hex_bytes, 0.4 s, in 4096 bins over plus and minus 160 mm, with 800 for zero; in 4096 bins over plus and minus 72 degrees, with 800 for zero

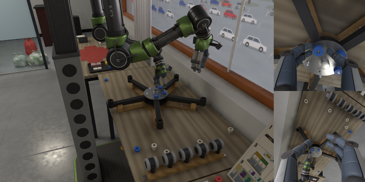R 277 379 858, -1 100 0, -66 0 -75, 37, tips 0 -27 145, 12 27 147, -12 26 147. L 134 644 1153, -1 100 2, 46 2 -89, 37, tips 0 27 145, 12 -27 146, -12 -27 146. Base. Camera 740, -2 50 86, 100 3 0

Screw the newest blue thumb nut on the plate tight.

800800800800800800B578008008008008008008008008007A27487EC800800800B3E800800800800800800800800800800800800
